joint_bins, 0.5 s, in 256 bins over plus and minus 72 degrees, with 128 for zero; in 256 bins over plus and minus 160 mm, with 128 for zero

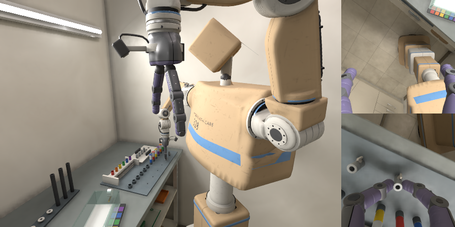R joints 72 105 -126 115 -37 -15 18, 89 -528 39, 1 2 -100, 29 96 2, 10, tips 0 -14 146, 0 13 147. L joints 167 5 -147 82 -85 79 -143, 327 244 554, 0 0 -100, 0 -100 0, 126, tips 0 75 146, 0 -74 147. Torso joints 648. Base. Camera 430 564 646, -32 -91 -25, -94 33 -1

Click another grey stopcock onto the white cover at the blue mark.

126 142 159 137 99 137 131 0 128 134 125 128 120 125 128 128 128 128 128 128 128 255 128 128 128 128 128 128 128 128 128 128
